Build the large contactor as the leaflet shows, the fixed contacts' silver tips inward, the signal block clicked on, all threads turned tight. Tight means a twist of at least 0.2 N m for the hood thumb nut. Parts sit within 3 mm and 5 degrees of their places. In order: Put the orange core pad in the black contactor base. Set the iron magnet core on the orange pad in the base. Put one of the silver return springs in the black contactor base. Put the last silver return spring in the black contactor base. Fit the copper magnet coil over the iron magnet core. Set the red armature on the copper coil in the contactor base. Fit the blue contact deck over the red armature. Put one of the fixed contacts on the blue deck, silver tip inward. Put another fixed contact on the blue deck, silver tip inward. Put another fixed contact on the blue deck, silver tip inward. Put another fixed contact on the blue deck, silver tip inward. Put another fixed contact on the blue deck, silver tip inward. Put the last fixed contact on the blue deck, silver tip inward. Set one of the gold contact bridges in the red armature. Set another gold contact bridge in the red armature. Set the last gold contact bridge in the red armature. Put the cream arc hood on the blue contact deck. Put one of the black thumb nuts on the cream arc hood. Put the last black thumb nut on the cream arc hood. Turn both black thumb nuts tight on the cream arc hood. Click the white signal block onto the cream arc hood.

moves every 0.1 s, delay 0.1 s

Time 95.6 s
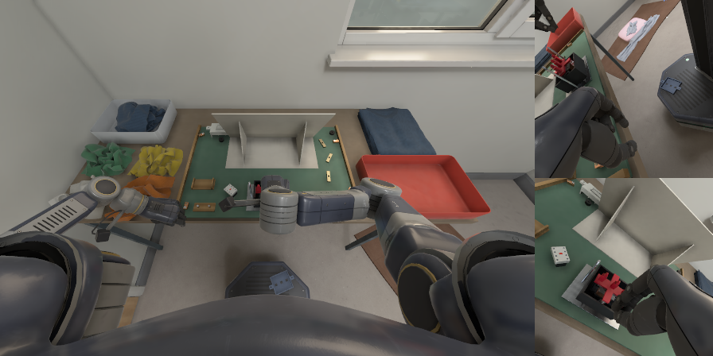C558 R501628308500600500500500600000t515543623i523550625m506549624r490540565l479539558e571608295 L420657298500600500400500505011t515472624i515435626m507457574r490460566l479461559e375576233 E500558

Rt500501500i500499499m501500500r500500497l501501497 B438500499
Ri500499499r500500497 B441500499
Rt500501499r500500497l500500498 B445500500
Ri500498500r499501498l499501499 B452500500
B462500500
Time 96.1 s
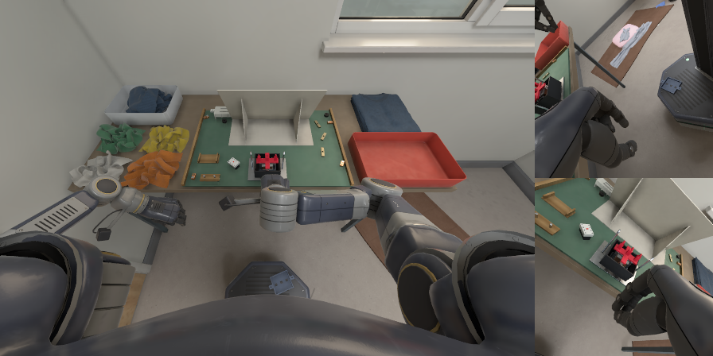C558 R501628309500600500500500600000t515541624i524550625m506550625r491540560l479540554e571608297 L421658299500600500400500505011t515472624i515435626m507457574r490460566l479461559e375576236 E500558

B472500499
Ri499498499r500501500l501500501 B483500500
Rr500501501
hold
hold
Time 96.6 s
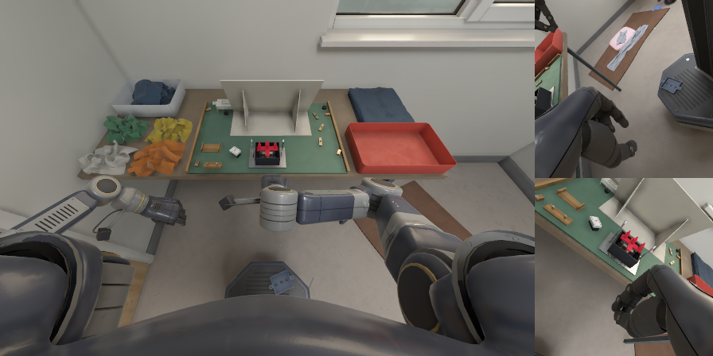C558 R501628309500600501500499600000t515541623i524550625m506549625r490541560l479541555e571608300 L421657300500600500400500505011t515472624i515435626m507457574r490460566l479461559e375576238 E500558

hold
Rt500503499
hold
Rt500503500
hold
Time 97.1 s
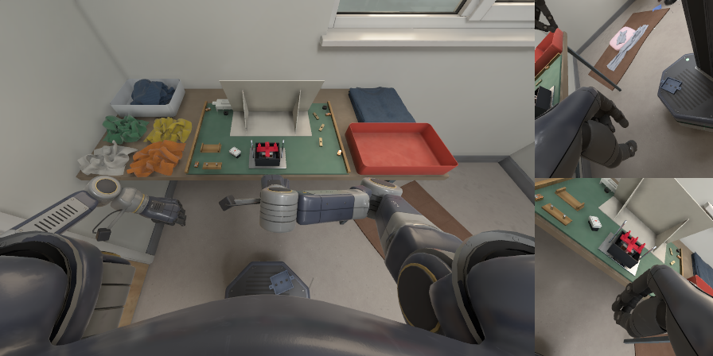C558 R501628308500600500500500600000t515541623i524550625m506549625r490541561l479541555e571608299 L421658299500600500400500505011t515472624i515435626m507457574r490460566l479461559e375576237 E500558

hold
hold
Rt500503499 Li500499500
Lt500506501i500492501m499500507
Lt500520503i500478502m498494526
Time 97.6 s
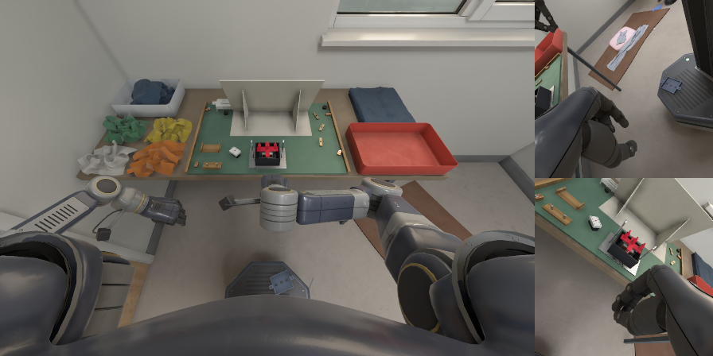C558 R501628308500600500500500600000t515541624i524550625m506550625r490541561l479541555e571608299 L421658299500600500400500505011t515472624i515434626m507457574r490460566l479461559e375576237 E500558

Lt500532501i506467500m498470545
Lt501534497i506469497m498448542
Li507480496m500445525
Li504491498m503463507
Lm502483500
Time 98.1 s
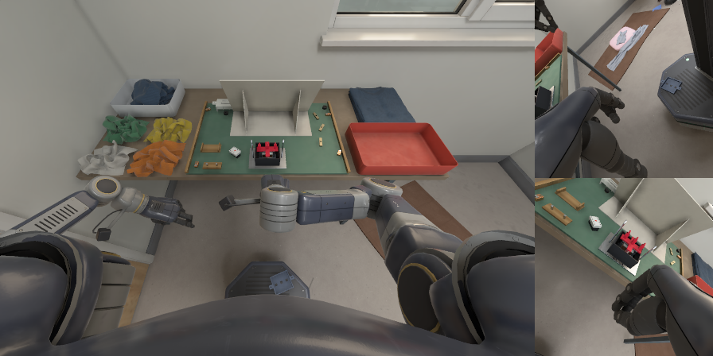C558 R501628308500600500500500600000t515541624i524550625m506550625r490541561l479541555e571607299 L421658299500600500400500505095t515510624i522396624m504404626r490460566l479461559e375576237 E500558

hold
hold
hold
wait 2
R501501499 L501501499
R501504499e500504500 L501504499e500505501
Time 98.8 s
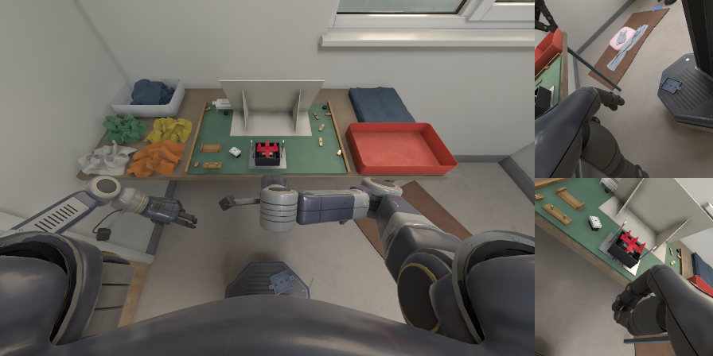C558 R501629308500600500500500600000t515541624i524550625m506550625r490541561l479541555e571608299 L421658299500600500400500505096t515512623i523394624m506394625r490460566l479461559e375576237 E500558

R501508499e500509500 L501507499e500509501
R501511499e500513501 L501511499e500512500
R501514499e500515501 L500514499e500515500
R501518499e500518500 L500518499e500518501
R501521499e501521499 L501521499e500521501
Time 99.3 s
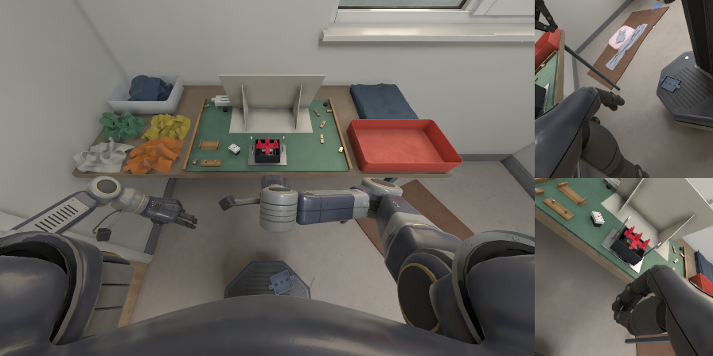C558 R501629308500600500500500600000t515541624i524550625m506550625r490541561l479541555e571608299 L420658299500600500400500505096t515512623i523394624m506394625r490460566l479461559e375576237 E500558

R501524499e502522498 L501524499e501524501
R501524499e502521498 L501523500e501523501
R501521499e501520499 L501520499e500521501
R501519499e500520500 L501518499e500519501
R501518499e500520501 L501518499e500519501
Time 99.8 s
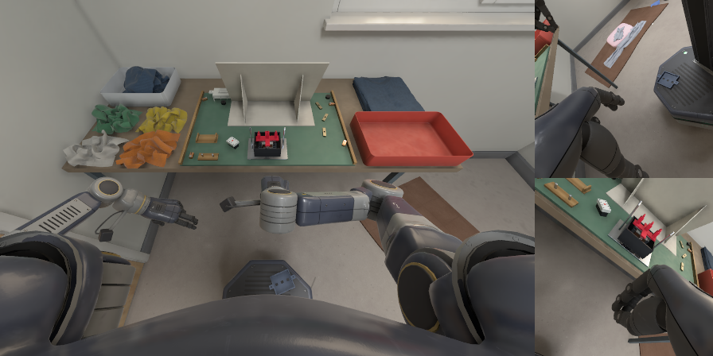C558 R501630308500600500500500600000t515541624i524550625m506550625r490541561l479541555e572608298 L420659299500600500400500505096t515512623i523394624m506394625r490460566l479461559e375577237 E500558

R501519499e500520501 L501519500e500520501
R500520499e500520500 L501520499e500521501
R500519499e500519500 L501519499e500520500
R501520499e501519499 L500519499e500520500
R501519499e501520500 L500519500e500520501
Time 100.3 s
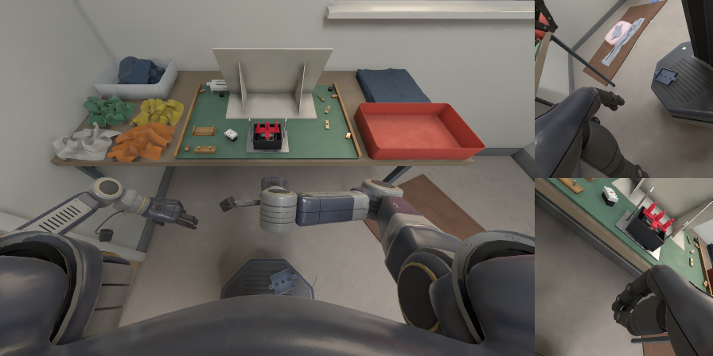C558 R501630308500600500500500600000t515541624i524550625m506550625r490541561l479541555e572608298 L420660299500600500400500505096t515512623i523394624m506394625r490460566l479461559e375577237 E500558

R501518499e500520501 L501518500e500519501
R501520499e500520500 L501519499e500520501
R501520499e500520500 L501519499e500520500
R501519499e500520500 L501519499e500520500
R501518499e500519500 L501518499e500520500
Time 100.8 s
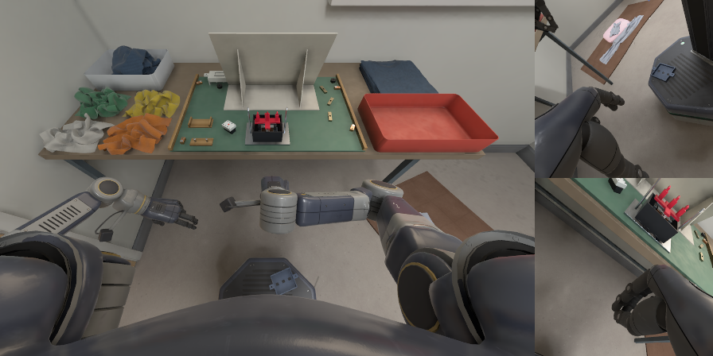C558 R501630308500600500500500600000t515541624i524550625m506550625r490541561l479541555e572608298 L421659299500600500400500505096t515512623i523394624m506394625r490460566l479461559e375577237 E500558

R501518499e500519500 L501518499e500519500
R501518499e500519501 L501518499e500519501
R500520500e500520500 L500520499e500520501
R500520500e500520500 L500519500e500520501
R501520499e500520500 L501519500e500521501
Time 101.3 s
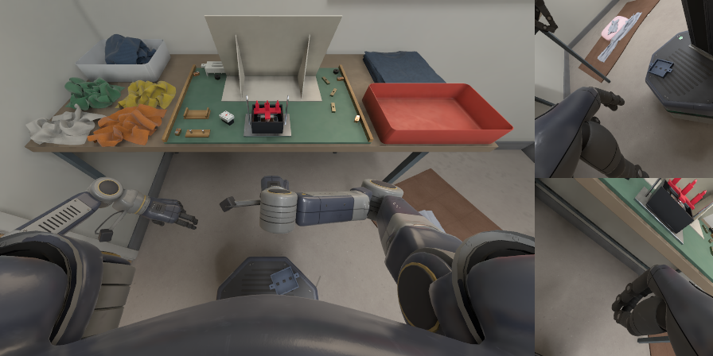C558 R501630309500600500500500600000t515541624i524550625m506550625r490541561l479541555e572608298 L420659299500600500400500505096t515512623i523394624m506394625r490460566l479461559e375577237 E500558

R501519499e500520500 L501518499e500520500
R501519499e500520500 L501519499e500520500
R501519499e500520500 L500520499e500520501
R501519499e500520500 L500520499e500520501
R501519499e500520500 L501518500e500520501
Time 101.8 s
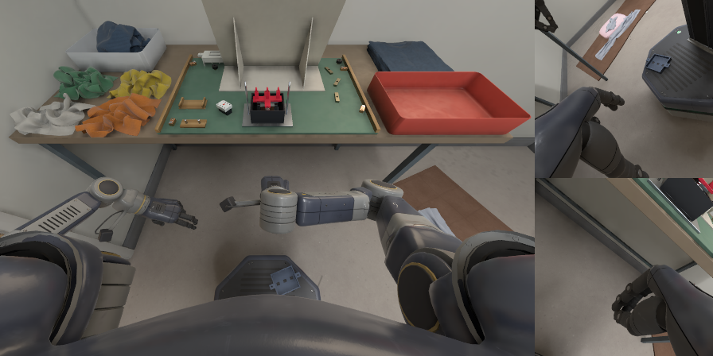C558 R501630308500600500500500600000t515541624i524550625m506550625r490541561l479541555e572608298 L420659299500600500400500505096t515512623i523394624m506394625r490460566l479461559e375577237 E500558

R501520499e500520500 L501519500e500520501
R500520500e500520500 L501519499e500520501
R500519500e500519501 L500518499e500520500
R501519499e500520500 L500519499e500520500
R501519499e500520500 L501520499e500520501
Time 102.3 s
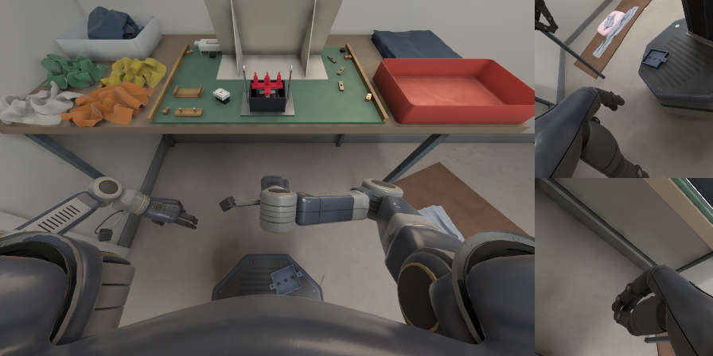C558 R501630308500600500500500600000t515541624i524550625m506550625r490541561l479541555e572608298 L420659299500600500400500505096t515512623i523394624m506394625r490460566l479461559e375577237 E500558

R501519499e500520500 L501519500e500520501
R501517499e499519502 L501516500e500518500
R501513499e498517503 L500512499e499516500
R500509500e498512502 L500509499e500511500
R500505500e499506500 L501506499e500507501
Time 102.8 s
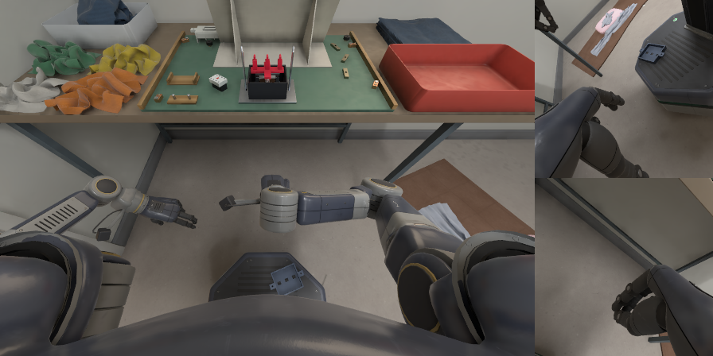C558 R501628308500600500500500600000t515541624i524550625m506550625r490541561l479541555e571607299 L420657299500600500400500505096t515512623i523394624m506394625r490460566l479461559e375576237 E500558

R501502499 L501502500
R501501499
hold
hold
hold
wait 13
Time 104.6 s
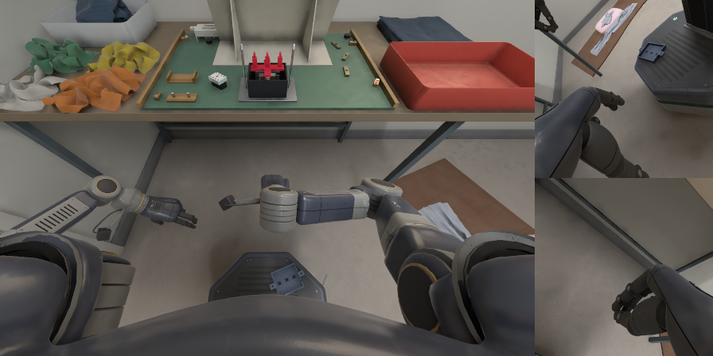C558 R501629308500600500500500600000t515541624i524550625m506550625r490541561l479541555e571608299 L421658299500600500400500505096t515512623i523394624m506394625r490460566l479461559e375576237 E500558

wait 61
R505498501497501505500t500501500i500499500m500501500 L510505496500504500500
R510496503494502510500t499485503i503516504m501517504r500499502l500499501 L521511492500509500500
R515493505490503516500t499460502i503539503m502541504r500498503l501498503 L531515489500513500500
R519492507488504520500t500449498i501546500m500551500r500498504 L539519487500516500500e502512524
R521491508486505522500t501460496i500540495m499540496r500500502l500499503 L545523486501518500500e505516531
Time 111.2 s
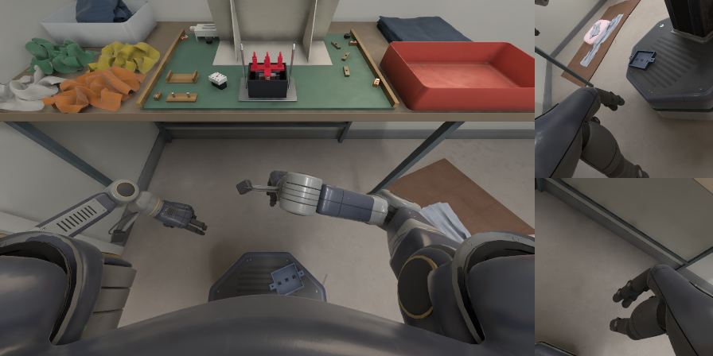C558 R506626310477596487503514599061t515509627i527584629m508586630r490539564l479539557e584613286 L433665295500600499403500523096t515512623i523394624m506394625r490460566l479461559e376581244 E500558

R522491508485505524500i497522495r500500502 L547525484501520500500e509520535
R523491508485505525500m499507498 L548525482500520500500e513522539
R523492508485506525500r500500501 L549524482500520500500
R522492508485506525500l500500501 L548524481501519500500
R522492508485505525500 L548523480500518500500
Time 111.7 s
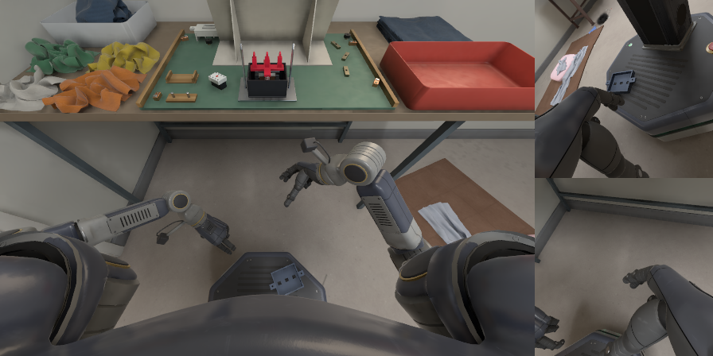C558 R516620314434568467499543590096t515488623i524606624m506606625r490540566l478539559e589623259 L460679285500600500419500558096t515512623i523394624m506394625r490460566l479461559e384594265 E500558

R521493507485505525500 L548521478500518500500
R521493506484505525500e491507483 L548519476500517500500e536525534
R520493506484505525500e492505488 L547518473501516500500
R520493506485505524500 L547517472501515499500
R519494505485505524500 L547515471500514499500
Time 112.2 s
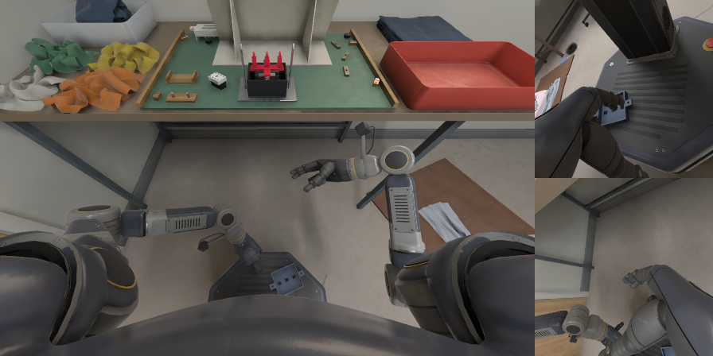C558 R527614318409518462481563575096t515488623i524606624m506606625r490540566l478539560e583627249 L486690271500600500441500581096t515512623i523394624m506394625r490460566l479461559e405608282 E500558

R518494505485505524500 L546514469500514500500
R515495505487504521500 L545516469500513500500
R511496504490503516500 L543518471500512499500
R507497502493502511500 L532521477500510499500
R505497500496501507500 L521523485501507499500
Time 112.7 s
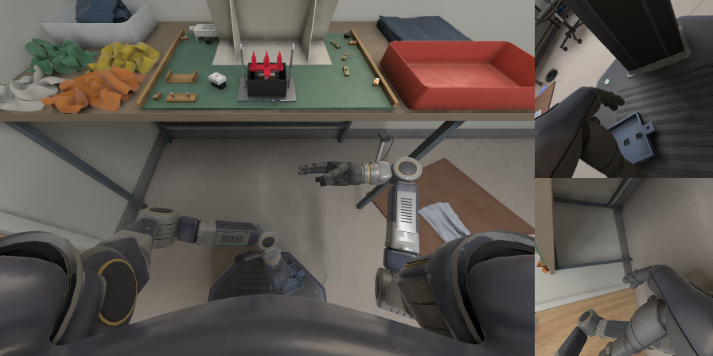C558 R534610321408477469462568563096t515488623i524606624m506606625r490540566l478539560e578630247 L509700256499600500462500593096t515512623i523394624m506394625r490460566l479461559e432621284 E500558

R502498500498501503500 L510520493
L502514498
L500507501
R499500499
hold
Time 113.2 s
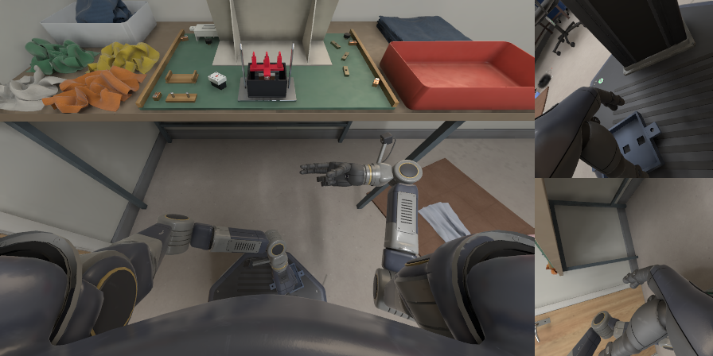C558 R535610321408474471461568562096t515488623i524606624m506606625r490540566l478539560e577630247 L512707254500600500465500594096t515512623i523394624m506394625r490460566l479461559e437624282 E500558

hold
hold
hold
R498499499
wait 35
L500506500499500499500
L500512501498500499500e505502498
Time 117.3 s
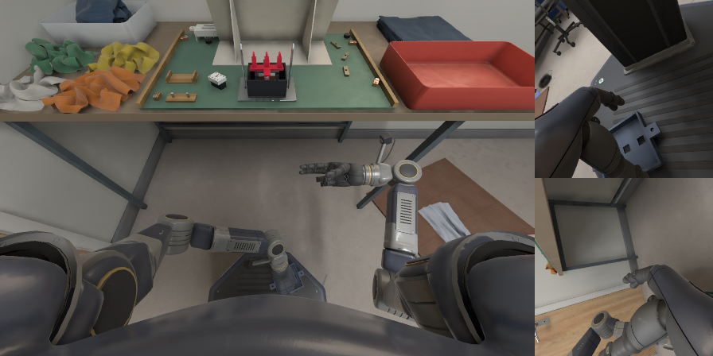C558 R535610321408474471461568562096t515488623i524606624m506606625r490540566l478539560e577630247 L512707254500600500465500594096t515512623i523394624m506394625r490460566l479461559e437624281 E500558

L499515500e507502498
L499516500
L500516500
L500513500
L500510499
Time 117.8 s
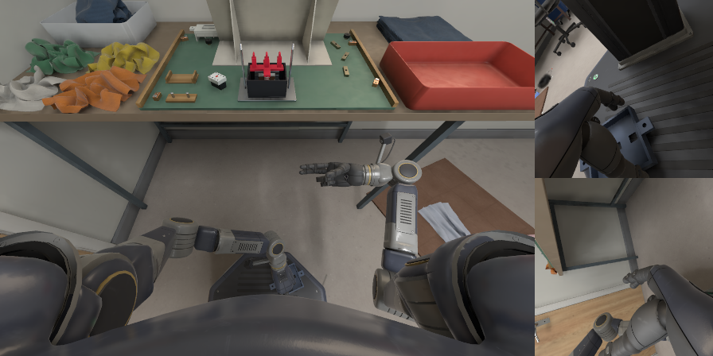C558 R535610321408474471461568562096t515488623i524606624m506606625r490540566l478539560e577630247 L512716254501600498465502594096t515512623i523394624m506394625r490460566l479461559e441626279 E500558

L500507500
L500504500
hold
hold
Lt500490501i500507501m500505500
Li500508501
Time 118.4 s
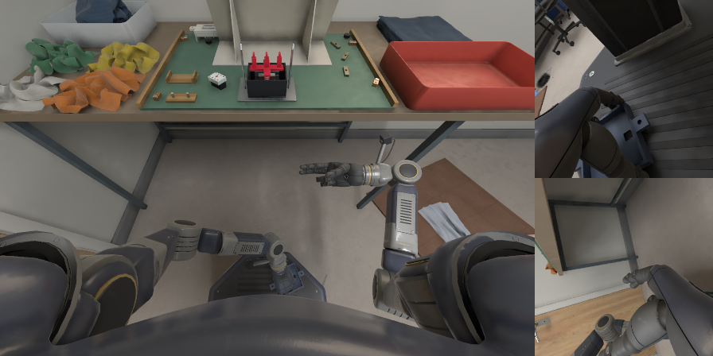C558 R535610321408474471461568562096t515488623i524606624m506606625r490540566l478539560e577630247 L512718254501600499465502594096t516510623i523396625m506395625r490460566l479461559e442626278 E500558

Lt499490501i500504501m500505500
Lt499498501i500500501m501501500
Lt500485502i500509502m500507501r500500499l500500499
Lt501472502i499518503m500513501r500500497l500500498
Lt502461499i499523503m500518500l501500497
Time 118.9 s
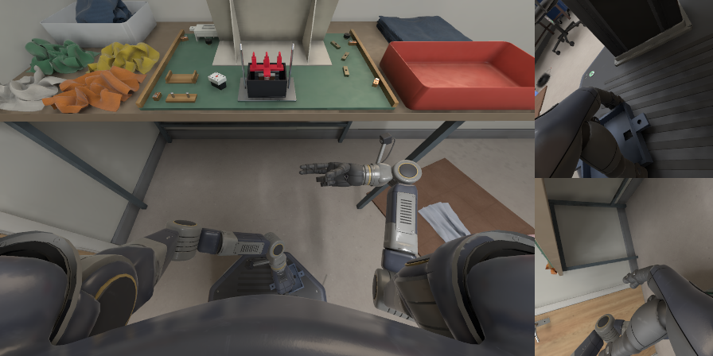C558 R535610321408474471461568562096t515488623i524606624m506606625r490540566l478539560e577630247 L512718254501600499465502593092t515505624i524398625m506399625r490460565l479461559e442626278 E500558

Li499520503r500500497
Lr500500497l501499497
L499498499r500500497
L499496499r500500497l500500498
L500495500r500500497l500500498
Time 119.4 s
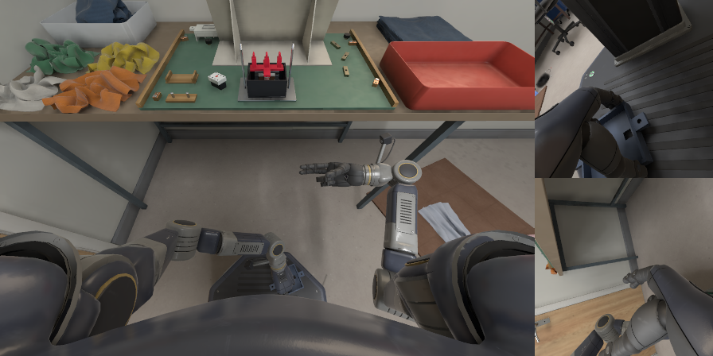C558 R535610321408474471461568562096t515488623i524606624m506606625r490540566l478539560e577630247 L511718254501600499464501593090t516504624i524398625m507399625r490460560l479460555e441626278 E500558

L500495500
L500495500m499518500r500499497l500499498
L500494500
hold
Li499521503r499499499l500499499
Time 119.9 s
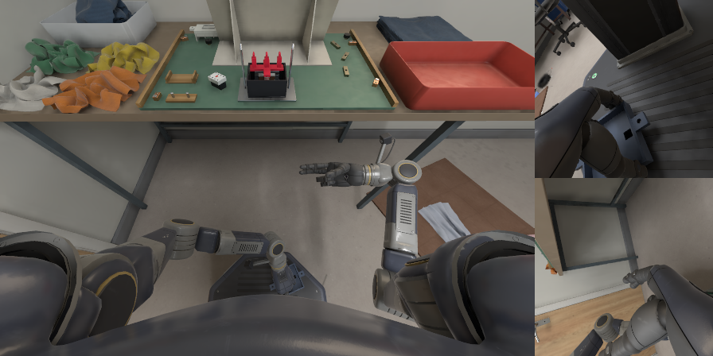C558 R535610321408474471461568562096t515488623i524606624m506606625r490540566l478539560e577630247 L512715254501600499464502593091t516504624i523398625m506399625r490459557l479460552e440626279 E500558

hold
hold
Lr500499499l500499499
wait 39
Lt502464499m499518500r500499500
hold
hold
hold
hold
hold
L500492500
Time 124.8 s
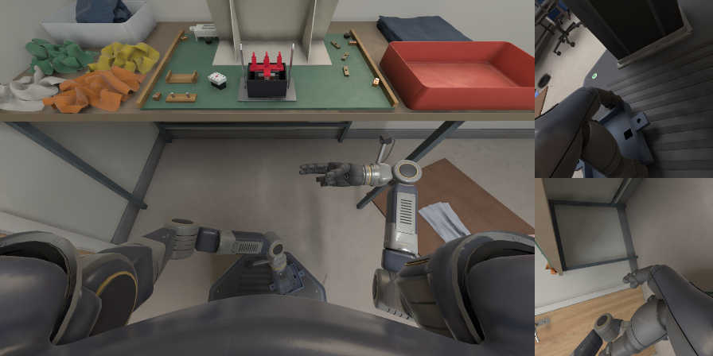C558 R535610321408474471461568562096t515488623i524606624m506606625r490540566l478539560e577630247 L512715254501600499465502593091t516504624i523398625m506399625r490457556l478458551e440626279 E500558

L499482501
L497473504500499500500e486493510
L494467508500496500500e480490512
L486464517500493500500e470487511
L479464526500490500500e463484508
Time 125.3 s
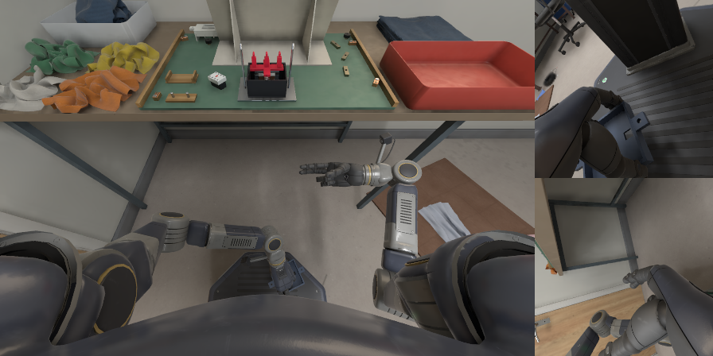C558 R535610321408474471461568562096t515488623i524606624m506606625r490540566l478539560e577630247 L508700259501600499459501591091t516504624i523398625m506399625r490457556l478458551e430621284 E500558

L474467530500488501500e461482505
L474470532500487500500e461481501
L475469532501487498500
L477466530501487495500t500464499i500522503
L481462528501488491500
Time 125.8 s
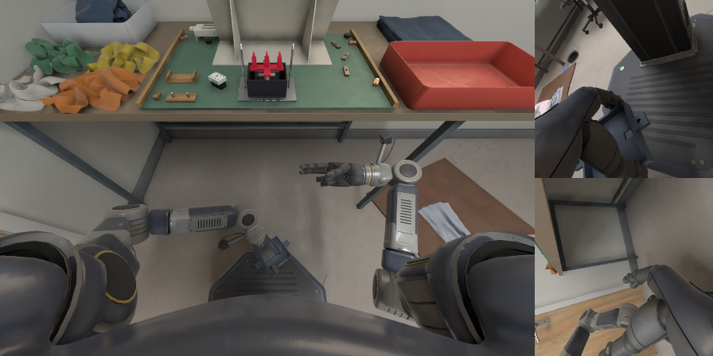C558 R535610321408474471461568562096t515488623i524606624m506606625r490540566l478539560e577630247 L495682276505600500438503578091t516504624i523398625m506399625r490457556l478458551e408611282 E500558

L484459526501490487500
L488456523502491484500
L491454520502491481500
L494453516503492479500
L497453515504493478500e487500463
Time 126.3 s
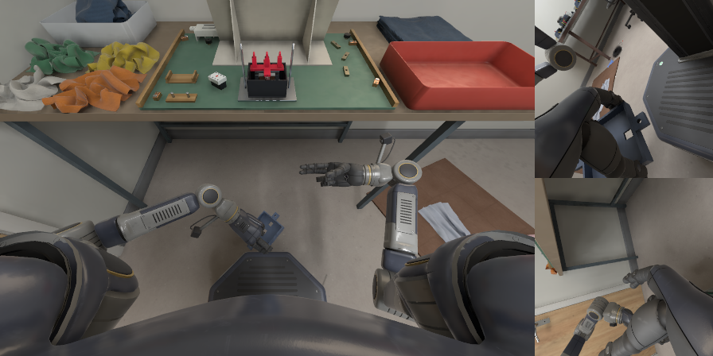C558 R535610321408474471461568562096t515488623i524606624m506606625r490540566l478539560e577630247 L490657289536593507429523567090t516504624i524398625m506399625r490457556l478458551e392605265 E500558

L499454512503494477500e494504466
R499500499 L500454511503495476500e501509467
R496498498 L502455510504495475500e507513469
R492497496 L503456510504495475500
R487496494500500501500 L504456510504495476500
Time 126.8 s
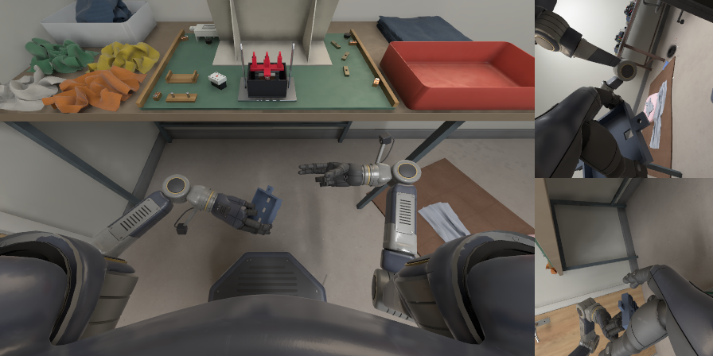C558 R533609321408474471461568562096t515488623i524606624m506606625r490540566l478539560e576630246 L492630296573566518439550562090t516504624i524398625m506399625r490457556l478458551e393610247 E500558

R483495493 L506457510504495476500
R480494492499501501500 L509458511504495476500e522519490
R480494492 L512461512504496477500e523519496
R483495493500501501500 L517474511503497483500
R486496494 L522488510502498490500
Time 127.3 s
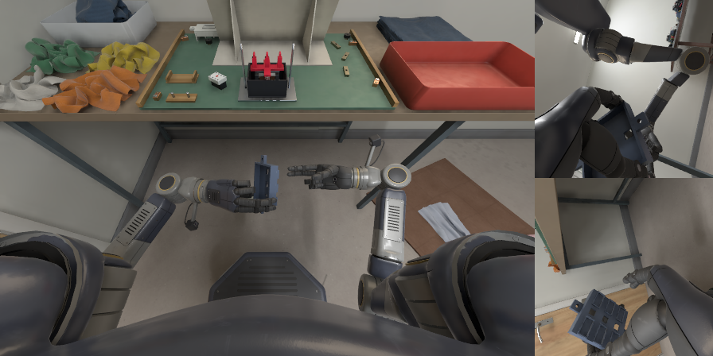C558 R523606317408472472461568562096t515488623i524606624m506606625r490540566l478539560e566633243 L498608302591530528459567562090t516504624i524398625m506399625r490457556l478458551e405621242 E500558

R490497495 L519497507501499495500
R494498497 L513500503
L506501501
hold
L500500499
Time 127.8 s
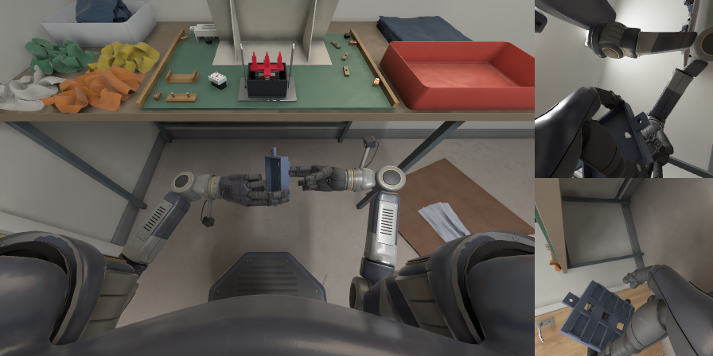C558 R520606316408472472461568562096t515488623i524606624m506606625r490540566l478539560e563633243 L505608305592526529461568562090t516504624i524398625m506399625r490457556l478458551e409624245 E500558

hold
hold
hold
hold
R501500499
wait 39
Lt500465499i499522503m500518500
hold
hold
R496498498
R492496497
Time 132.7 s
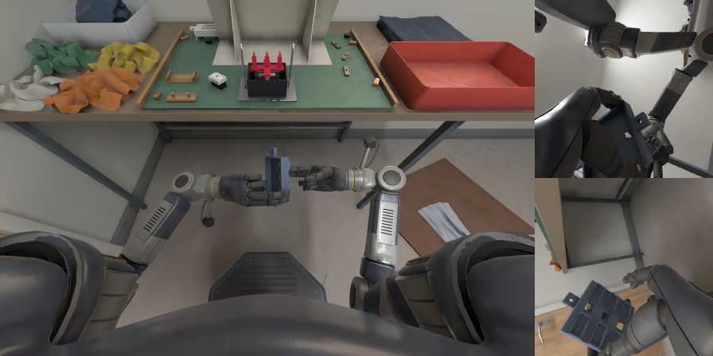C558 R520606316408472472461568562096t515488623i524606624m506606625r490540566l478539560e563633242 L505608305592526529461568562090t516504624i524398625m506399625r490457556l478458551e409624245 E500558

R487494496
R483494494
R483495494
R485495495
R488496495
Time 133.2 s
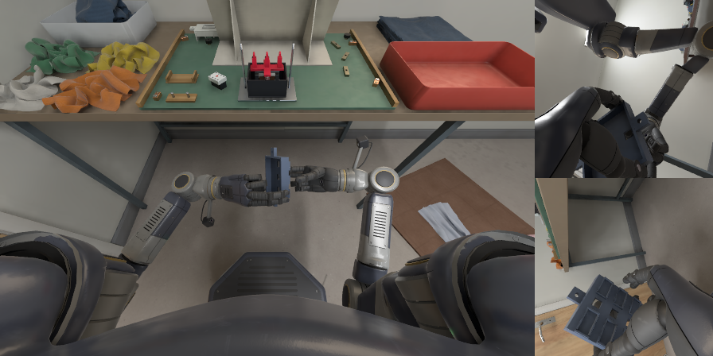C558 R512603314408472472461568562096t515488623i524606624m506606625r490540566l478539560e557634241 L505608305592526529461568562090t516504624i524398625m506399625r490457556l478458551e409624245 E500558

R491497496
R494498497
R496498498
hold
hold
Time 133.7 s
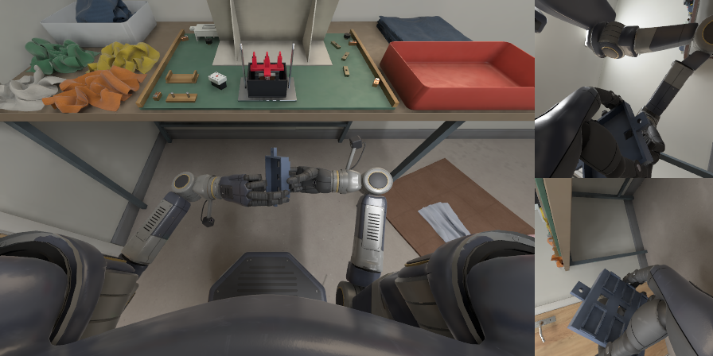C558 R508602312408472472461568562096t515488623i524606624m506606625r490540566l478539560e555634241 L505608305592526529461568562090t516504624i524398625m506399625r490457556l478458551e409624245 E500558

Rt500506501i500496501m500497500
Rt500510501i500492501m500495500
Rm500495500
Rt499502500i500499500m500495500
Rt499501501m500499500
Rt500513502i500492502m500495501l501501499
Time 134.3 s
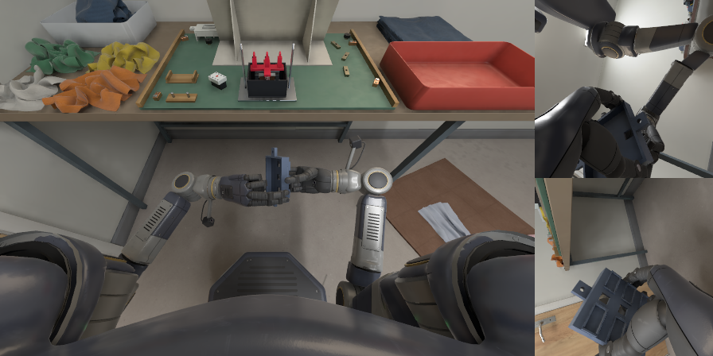C558 R508602312408472472461568562095t515492624i524602625m506602625r490540566l478539560e555634241 L505608305592526529461568562090t516504624i524398625m506399625r490457556l478458551e409624245 E500558

Rt501526502i499486503m500490501r500501498l501501498
Rt501537500i499481502m500485500r500500497l501501497
Rt501535500m500485500
Ri499481502r500500497l501500498
Rr500500497l500500498
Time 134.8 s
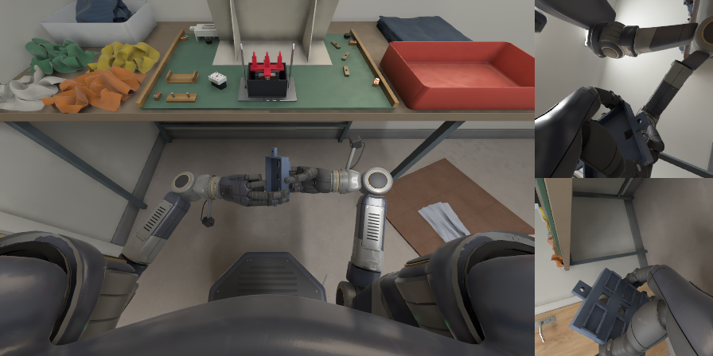C558 R508602312408472472461568562090t515495624i524601625m506601625r490540563l479540557e555634241 L505608305592526529461568562090t516504624i524398625m506399625r490457556l478458551e409624245 E500558

Rl500500498
Rm500485500r500500497l500500498
hold
Rr500501497l500501498
Lt500470500i499519502m499516500
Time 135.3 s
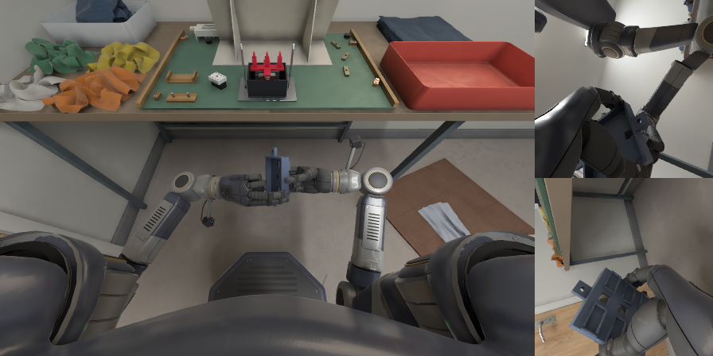C558 R508602312408472472461568562090t515495624i524601625m506601625r490540558l479540553e555634241 L505608305592526529461568562090t516504624i524398625m506399625r490457556l478458551e409624245 E500558

Lt500488502i500508502m500506501
Rr500501499l500501498 Lt500501500i500499500m500499500
Lt500502500i500498500m500498500
Lt500501500i500497500m500496500
Rr499501499 Lt500502500i500497499m500496500
Lt500505499r500502504l500502503
Li500499500r500501503
Lt499503499r500502507l501502506
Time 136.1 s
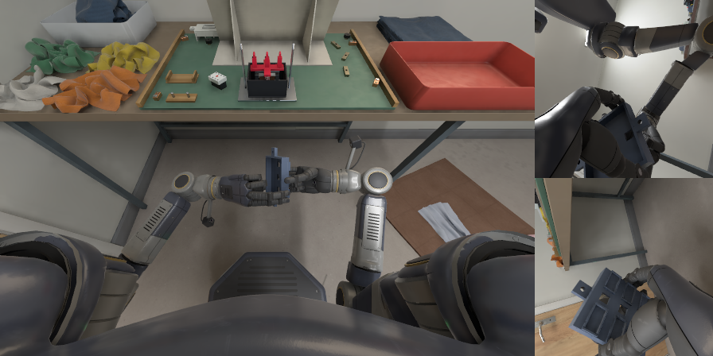C558 R508602312408472472461568562090t515496624i524601625m506601625r490542556l478542551e555634241 L505608305592526529461568562096t516511623i524394624m506394625r490458558l478459552e409624245 E500558

Lt499500500l500500504
Lr500500504l501500503
Rt503533500r500501499 Lr500500502l500500502
Lr500500502
Ll500500502
Lr500500502
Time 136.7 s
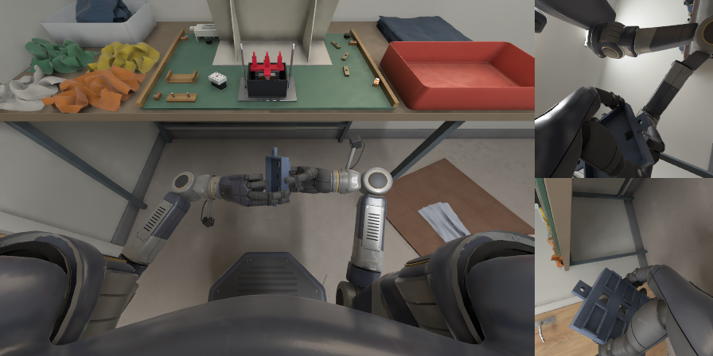C558 R508602312408472472461568562090t516496624i524601625m506601625r490543556l478542551e555634241 L505608305592526529461568562096t515512623i524394624m506394625r490459565l478460559e409624245 E500558

Lr500501501
Ll501501501
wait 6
L492497497
L480495493499499501500e488492488
R505501501500500499500 L467496494496496504500e479485479
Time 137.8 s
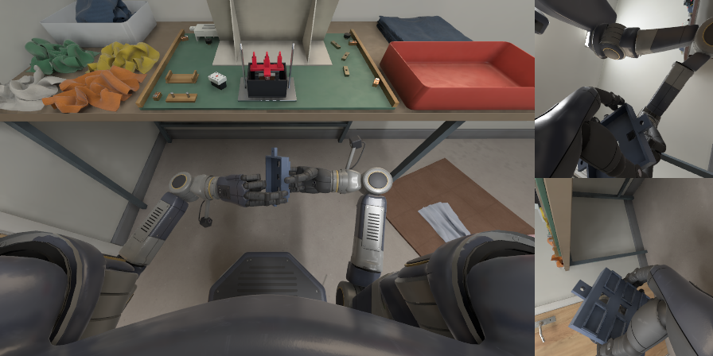C558 R508602312408472472461568562090t516496624i524601625m506601625r490543556l478542551e555634241 L500607304592526530460568561096t515512623i524394624m506394625r490460566l479461560e407622242 E500558

R511503502501499498500 L457499497492493508500e474479473
R511506503504498494500e526498506 L452504501486489513500e472473470
R507507502508497488500e534496509 L450508506482485517500e471467471
R503508501511497483500e535494512 L451511510481483518500e472463476
R498508499513496480500 L453512511480483519500e473461483
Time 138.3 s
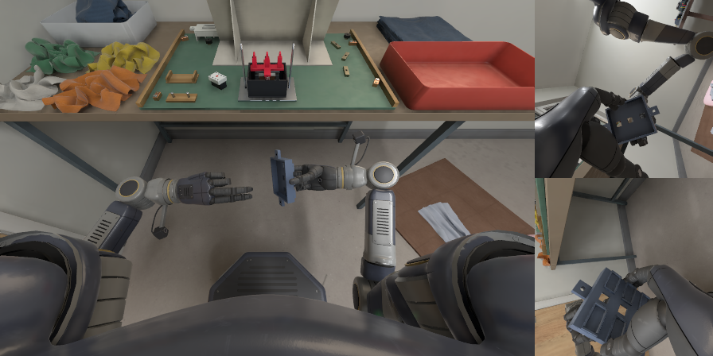C558 R512606314406492466470567568090t516496624i524601625m506601625r490543556l478542551e569632245 L473611306573557538432567530096t515512623i524394624m506394625r490460566l479461560e392606227 E500558

R495507498513496479500 L455513512480483519500e474459490
R494507498513496479500 L456513513480483519500e475457496
R493507498513495479500 L456514513480483519500e476454502
R493506497513495479500 L456514514481483519500e478452509
R492507497513496479500 L457515514481483519500e480449515
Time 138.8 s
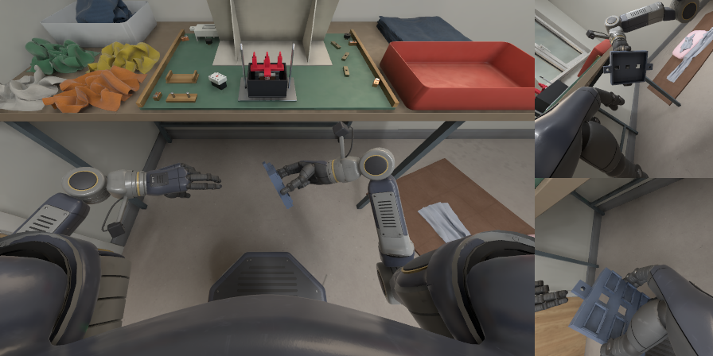C558 R509612313416539462489557582090t516496624i524601625m506601625r490543556l478542551e584626256 L447620313534590526410539482096t515512623i524394624m506394625r490460566l479461560e378581227 E500558

R492507497513496479500 L458514514481483518500e484449522
R491507496513496479500 L462512512483485516500e489456523
R491508496513496479500 L469510510486488514500e493465522
R491508496513495479500 L479507507491491510500e496474518
R491507495513495479500 L488504504494494506500e499484511
